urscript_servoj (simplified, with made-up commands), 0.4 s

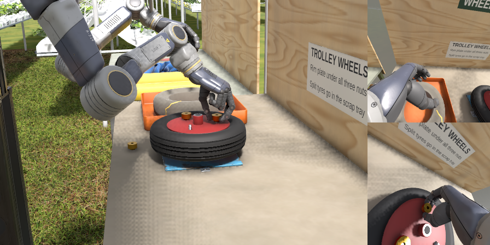R joints 25 36 -76 94 1 -89 69, 496 -69 108, 0 1 -100, 96 -28 0, 18, tips 14 31 124, 24 65 125, 5 62 124, -10 41 56, -22 41 51. L joints 82 22 -45 107 61 -82 11, 459 310 242, 23 -64 -73, -96 -27 -6, 65, tips 15 -7 124, 21 -87 125, 4 -87 126, -13 -87 122, -28 -89 109. Torso joints 715. Base. Camera 291 -1253 457, 9 95 -29, 99 -11 -3
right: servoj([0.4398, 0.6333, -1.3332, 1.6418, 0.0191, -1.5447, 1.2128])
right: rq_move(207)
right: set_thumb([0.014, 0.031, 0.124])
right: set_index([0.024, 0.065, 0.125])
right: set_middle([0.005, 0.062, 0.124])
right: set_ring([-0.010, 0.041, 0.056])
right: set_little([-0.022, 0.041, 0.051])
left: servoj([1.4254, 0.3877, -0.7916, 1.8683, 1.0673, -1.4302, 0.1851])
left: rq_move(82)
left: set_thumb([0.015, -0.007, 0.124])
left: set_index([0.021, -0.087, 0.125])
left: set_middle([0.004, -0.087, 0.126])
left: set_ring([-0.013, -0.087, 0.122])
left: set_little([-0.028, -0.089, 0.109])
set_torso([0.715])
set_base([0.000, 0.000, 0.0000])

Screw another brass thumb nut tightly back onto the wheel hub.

right: servoj([0.2147, 0.6554, -1.1850, 1.5140, -0.0445, -1.7649, 1.5261])
right: rq_move(196)
right: set_thumb([0.013, 0.028, 0.124])
right: set_index([0.024, 0.068, 0.125])
right: set_middle([0.005, 0.065, 0.124])
right: set_ring([-0.010, 0.041, 0.057])
left: servoj([1.4261, 0.3848, -0.7924, 1.8678, 1.0660, -1.4291, 0.1819])
left: rq_move(83)
left: set_middle([0.004, -0.088, 0.126])
set_torso([0.716])
set_base([0.000, 0.000, 0.0004])
